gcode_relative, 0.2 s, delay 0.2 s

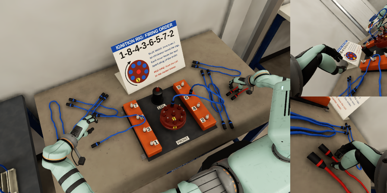R 463 -327 13, -1 2 -100, 98 21 0, 22, tips 13 22 105, 20 57 106, 5 57 105. L 471 487 258, 36 -48 -80, -51 61 -60, 22, tips 12 -22 104, 20 -56 105, 6 -57 105. Base. Camera 5 449 1052, 52 -23 -83, -44 -90 -3

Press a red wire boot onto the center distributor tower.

T1 G91 G1 X0.0 Y0.0 Z0.0 A0.0 B0.0 C0.0 S14.0
T1 M100 (thumb) 0.9 7.0 -2.0
T1 M100 (index) 0.0 -3.7 -1.2
T1 M100 (middle) 0.0 -3.3 -1.2
T2 G91 G1 X0.0 Y0.0 Z0.0 A0.0 B0.0 C0.0 S22.1
